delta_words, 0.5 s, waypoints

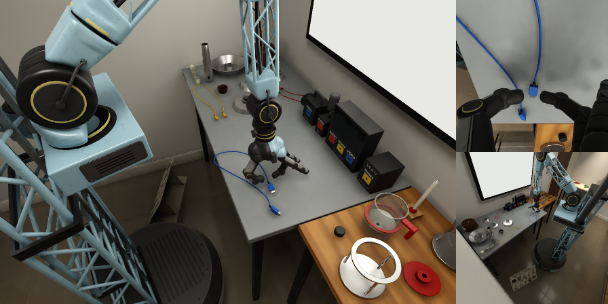R 94 722 559, 8 99 -15, 95 -3 30, 28, tips 0 -26 157, 30 125 157, 0 24 160, -30 125 157. Base. Camera 1562, -4 72 69, 100 6 0

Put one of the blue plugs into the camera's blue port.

R right 9 down 34 near 8 tipaway 0 close 1t500500500i500500500m500500500r500500500
